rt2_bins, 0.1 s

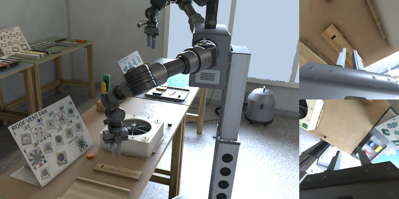R 401 -323 456, 0 0 -100, 61 -79 0, 48. L 447 414 88, -1 0 -100, -86 -52 1, 20. Base. Camera 120 1633 878, 13 -92 -38, -99 -15 3

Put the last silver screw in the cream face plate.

0 128 128 128 128 128 128 144 130 135 126 128 128 128 209 128 128 128
